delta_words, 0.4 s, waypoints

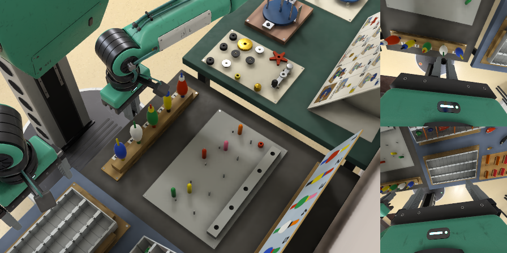R -273 734 311, 0 100 0, -61 0 -79, 110. L -148 869 580, 0 100 0, -61 0 -79, 13. Base. Camera 1797, -1 85 53, 100 2 0

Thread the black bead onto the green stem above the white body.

R right 0 tipaway 0 L left 1 down 19 away 1 close 13 B500500500
